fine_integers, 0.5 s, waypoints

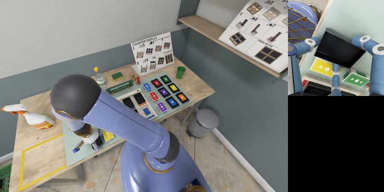R 318 288 45, 0 4 -100, 100 5 1, 72, tips 0 -44 146, 38 22 146, -38 22 146. Base. Camera 5 117 779, 52 -28 -81, -47 -88 0
31818,28806,4493,-21501,-22594,-460,7228,0,-4438,14606,3845,2163,14640,-3815,2176,14623,0,0,0

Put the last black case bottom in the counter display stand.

32196,23107,7453,-21596,-22546,-280,5749,0,-4166,14553,3381,1938,14562,-3343,1947,14541,0,2,0
